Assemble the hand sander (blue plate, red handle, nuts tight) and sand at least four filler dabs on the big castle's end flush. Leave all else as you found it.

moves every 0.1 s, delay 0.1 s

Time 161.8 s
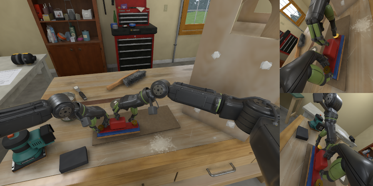C536 R481611355477597504404477512040t515519625i524574625m506574625r490540566l478539560e581570315 L454620351501600500438501422024t520469624i523431625m506429625r490457556l478458550e387558278 E488536

L501499499i501496500m500503500
L501499499500499501500m500503500
Rm500502502 L502499500500493501500
L502499500500485500500i501496501
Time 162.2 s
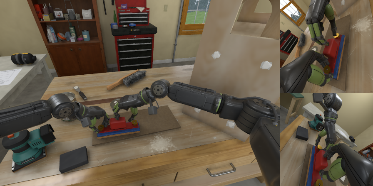C536 R481611355477597504404477512040t515519625i524574625m506574625r490540566l478539560e581569315 L453620350500600500439501421026t520471624i524429625m505430625r490457556l478458550e387558278 E488536

Re497501501 L502499499499474501500e503506503
L501499499499464501500
L501500500500458501500t499503500i500504500r500501501l500500501
L500499500501456501500
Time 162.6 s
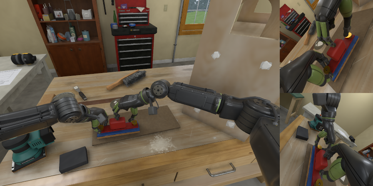C536 R481611355477597504404477512041t515519625i524574625m506575625r490540566l478539560e581569315 L454621350500600499477499403028t520471624i525426625m505430625r490457556l478458550e388560279 E488536

L500498500501463501500r500500501
L501499499500473500500t496500501i499502500m501501501r500502507l501503508
L500500499500484500500t496497500i499505500m501504500r500502509l501503508
Lm501504500r500502508
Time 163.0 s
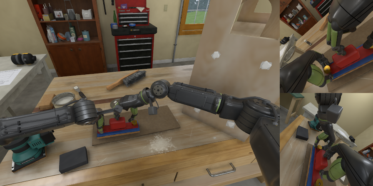C536 R481611355477597504404477512041t515519625i524574625m506575625r490540566l478539560e581569315 L454620350501600500526500403028t517473624i524431625m506431625r490459560l478460555e395562285 E488536

Rm499501502 Lt499495500i500505500m500499500
Li500499500
Lt500497500i500499500
Lt500494498i499506498m500505498
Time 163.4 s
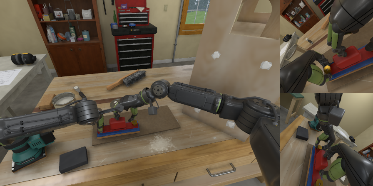C536 R481611355477597504404477512041t515519625i524574625m506575625r490540566l478539560e581569315 L454620350500600500528500404023t515469625i524432626m506430626r490460566l479461559e396562286 E488536

Lt501484494i498513496m500511496r500500497l500499498
Lt503476490i498518495m499515495l501500497
Rm500501502 Lt503475490i498517495m499514495r500500497l501499497
Lt503473489i498517495m499514495r500500497l501499498
L499499499500505500500r500500497l501500498
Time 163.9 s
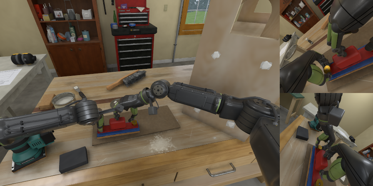C536 R481611355477597504404477512041t515519625i524574625m506575625r490540566l478539560e581569315 L454620350500600500528500404018t515467624i524435625m506433625r490460563l479461557e396562286 E488536

L499499499500512500500r500500497l500500498
L499499499500520500500t502473488r500500497l500500498e488495491
L500499499500527500500
L500499499500531499500r500499497l500499498
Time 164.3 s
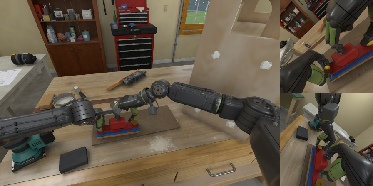C536 R481611355477597504404477512040t515519625i524574625m506575625r490540566l478539560e581569315 L454620351500600500511500401017t518467624i525435625m505434625r490460560l479460554e393561284 E488536

L500499499500533499500
Rm501501502 L500499499500528499500t497474489i497517494m501511496l500499498
L501499499500522500500
L501499499500513500500t494474489i497518494r499499499l500499499
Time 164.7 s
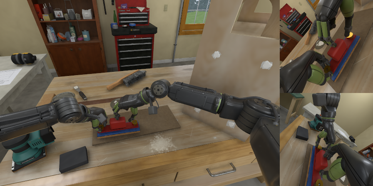C536 R481610355477597504404477512040t515519625i524574625m506574625r490540566l478539560e582569315 L454620351500600500468500405017t521466624i525434626m505435624r490459557l479459552e388560279 E488536

L501499499500506500500
hold
Lt493474489r500498499
Rm500502502 Lt497477491i497516495m500509497r500499500
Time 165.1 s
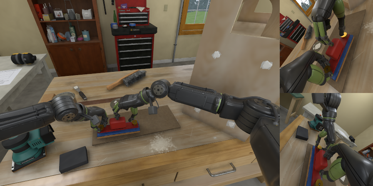C536 R481610355477597504404477512040t515519625i524574625m507574625r490540566l478539560e581569315 L454620351500600500457500410017t520467624i524434626m506435625r490459556l478458551e387560278 E488536

Lt497489496i499507498m500504498
Lt501500500i500499500m500499500r500501500
Lt500502500i501497500m500498500r500501500
Lt500504500i500496500m500496500
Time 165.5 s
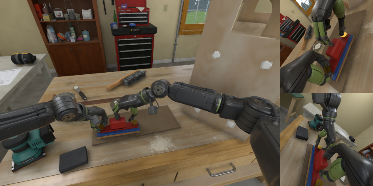C536 R481610355477597504404477512040t515519625i524574625m507574625r490540566l478539560e581569315 L454620351500600500457500410019t520468624i524434626m505434625r490458556l478458551e387560278 E488536

Lt498508500i500495500m501494500r500501502l500501501
Rm499502502 Lt497508500i499497500m501493500r500501506l501502505
Lt496505500m501498500r500501505l500501504
Lm500501500l501502504
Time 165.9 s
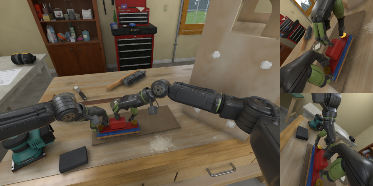C536 R481610355477597504404477512041t515519625i524574625m506575625r490540566l478539560e581569315 L454620350500600500456500410032t519475624i524428626m506428625r490459558l478459553e387560278 E488536

Lm500503500r500500502l501502503
Rm500501501 Li500501500r500500502l501501503
Lr500500502
Lr500500502
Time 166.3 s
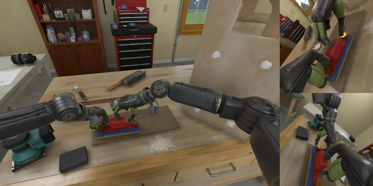C536 R481611355477597504404477512041t515519625i524574625m506575625r490540566l478539560e581569315 L454620351500600500456500410033t516477624i523429626m506429625r490460563l479461558e387560278 E488536

Lr500500502l500500501
Rm500501502 L500499499500493500500r500500502l500500501e502498502
Ri500500501 L500499499500483500500l500500501
L501500499500470500500
L501500499500460501500e518502516
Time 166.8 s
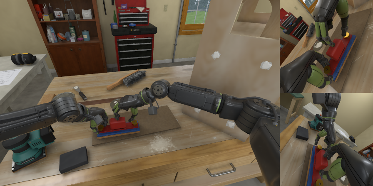C536 R481611355477597504403477512041t515519625i524574625m506575625r490540566l478539560e581569315 L454620350500600500468500405032t516477624i523429626m506429625r490460566l479461559e387560279 E488536

Rm500501502 L501499500500460501500
L501499500500468500500i500502499
L500500500500480500500t499497500i500506499m500504500
Li500505500
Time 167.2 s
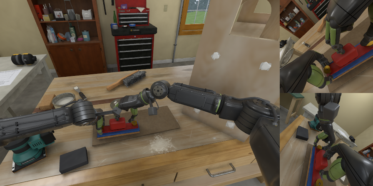C536 R481611355477597504404477512041t515519625i524574626m506575625r490540566l478539560e581570315 L454621350501600500521500402032t516477624i523430625m506429625r490460566l479461559e394562285 E488536

Lt499497500i500499500m500504500
Rm500500502 L499499499500500500500t500497500m500499500
Lt500497501i500498500
Ri500500499m501500501 Lt500497500
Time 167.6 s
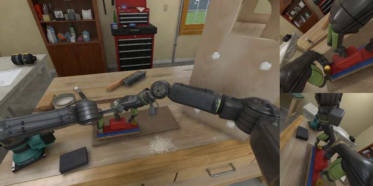C536 R481611355477597504404477512040t515519625i524574626m506575625r490540566l478539560e581570315 L454621351500600500528500404027t515473624i524431625m506432625r490460566l479461559e396562286 E488536

Lt500496500
Lt500495500
hold
Rm500500502 Lt500498499i500502499m500502499
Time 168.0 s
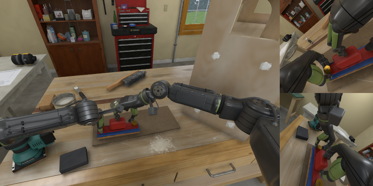C536 R481612355477597504404477512040t515519625i524574625m507575625r490540566l478539560e581570315 L454621350500600500528500404024t515470624i524430625m506431625r490460566l479461559e396562286 E488536

Lt501489496i499507498m500506498r500500498l500499498
Lt502484494i499509498m500508497r500500497l501500497
Lt501487496i499507499l501499497
Rm499500502 Lt502484495i499508499m500507498r500500497l501499497
L500499499500504500500t502481494i499509498m500508498r500500497
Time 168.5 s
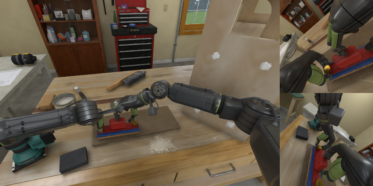C536 R481611355477597504404477512040t515519625i524574625m507575625r490540566l478539560e581570315 L454621350500600500528500404020t515468624i524433625m506433624r490460563l479460556e396562286 E488536

L500499499500511500500t502481493l500500498
L500500499500519500500t502479492i499511497m500510497r500500497l500500498e489496492
L500500499500527500500t502477491i499513496m499511496l500500498
L500499499500532499500t501475490i498515496m499511496r500499497l500499498
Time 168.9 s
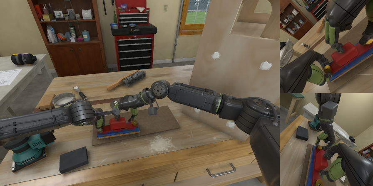C536 R481611355477597504404477512040t515519625i524574625m506574625r490540566l478539560e581569315 L454621351500600500508500400019t517467624i524432625m506434624r490460559l479460554e393561284 E488536

L501499499500533499500t499473488i498516495m500512495l500499498
L501499500500528499500
L502499500500522500500t494474489i498516495r500499499l500499499
Rm501502502 L503499499500515500500t492475489m501510496e499497499
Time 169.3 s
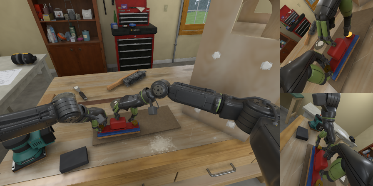C536 R481611355477597504404477512040t515519625i524574625m506573625r490540566l478539560e582569315 L453621351500600500465500406015t523465623i524433625m505437624r490459557l478459552e388560279 E488536

hold
Lt490475489r499499499
hold
Rm500502502 Lt492475489m501509496
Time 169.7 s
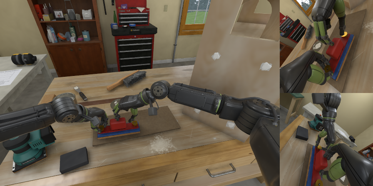C536 R481612355477597504404477512040t515519625i524574625m507574625r490540566l478539560e582570315 L453621351500600500457500409016t522465623i524433625m504437624r490458556l478458551e387560278 E488536

Rm500502502 Lt495488496i499507498m501504498
Lt501500500i500499500m501500500r501500500
Rm500503502 Lt500502500i500498500m500498500
Lt500504500i500496500m500496500
Lt496509500i500495500m501493500r500502502l500501502
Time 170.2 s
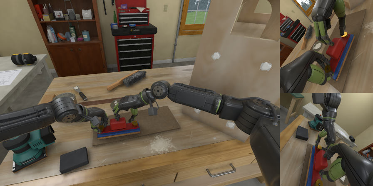C536 R481612355477597504404477512040t515519625i524574625m506574625r490540566l478539560e582570315 L453621351500600500457500410020t523468624i525431625m504435624r491458556l478458551e387560278 E488536

Lt494510500i499497500m501493500r499501504
Lt494507501i499501500m502495501l501502506
Lm501500501r500501506l500501504
Lt498500500r500501505l500500502
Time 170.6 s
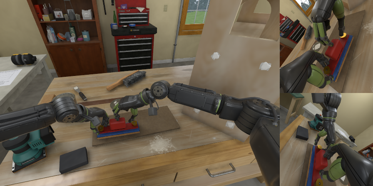C536 R481612355477597504404477512041t515519625i524574625m506575625r490540566l478539560e581570315 L454621350500600500457500410035t517477624i524428625m506427625r490459560l479460555e387560278 E488536

Lt498500500r500500504l500500502
Lr500500502
Rm500501502 Lt499500500r500500502
Ll500500501
L500499500500494500500l500500501
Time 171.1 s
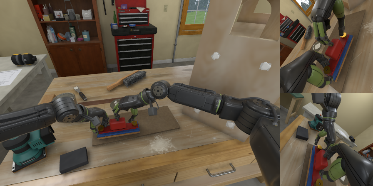C536 R481612355477597504404477512040t515519625i524574625m506575625r490540566l478539560e581570315 L454621350500600500457500410033t515478624i524430625m506429625r490460566l478460558e387560278 E488536

L500499500500484500500
L501499499500472500500
Rm499501502 L501500499500461501500l501501501e515502514
L501499500500460501500
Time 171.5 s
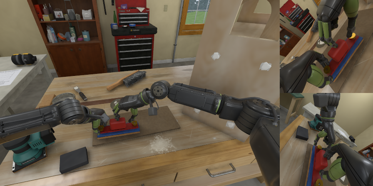C536 R481612355477597504404477512040t515519625i524574625m506575625r490540566l478539560e581570315 L454621350500600500487500401033t515477624i524430625m506429625r490460566l478460559e389561280 E488536

L501498500501467501500
L501498500501479500500t500495500i500505500m500505500
L500500500500491500500
Lt500495500i500505500m500505500
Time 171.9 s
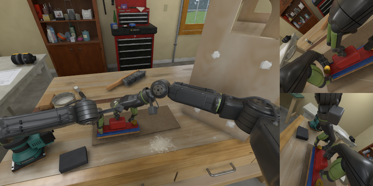C536 R481611355477597504404477512040t515519625i524574625m506575625r490540566l478539560e581569315 L454620351501600501528500404029t515475624i524432625m506431625r490460566l479461560e396561286 E488536

Rm500501502 Lt500496500m500499500
Lt500496500i500499500
Lt500496500i500499500
Lt500496500
Rm501501502 Lt500496499i499504499m500503499
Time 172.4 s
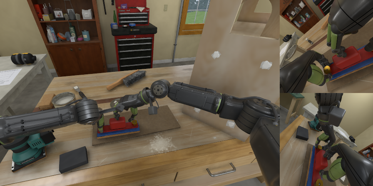C536 R481611355477597504404477512040t515519625i524574625m506575625r490540566l478539560e581569315 L454620351500600500528500404023t515469625i524433626m506431626r490460566l479461560e396561286 E488536

Lt501489496i499508498m500507498r500500497l500500498
Lt501484494i499511497m500509497
Lt501481493i499511497m500510497r500500497l501500497
Lt502479492i498512496m500510496r500500497l501499497
Rm500501501 L499499499500503500500r500500497
L499499499500510500500t501479492m500510496r500500497l500500498
Rm500500501 L499499499500519500500r500500497l500500498e488496491
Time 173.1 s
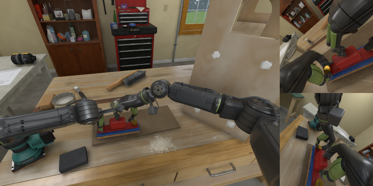C536 R481611355477597504404477512040t515519625i524574625m507575625r490540566l478539560e581569315 L454620351500600500526500404018t516467624i524435625m506433625r490460562l479460555e396561286 E488536

Ri500500501 L499499499500527499500t500477491i498513496m500511496l500500498
L500499499500531499500t499474490i498515496m500511496r500499497l500499498
Ri500501501 L500499498500532499500t497472487i498518494m500512495l500499498
L501499498500530500500t494470487i498519494e490494491
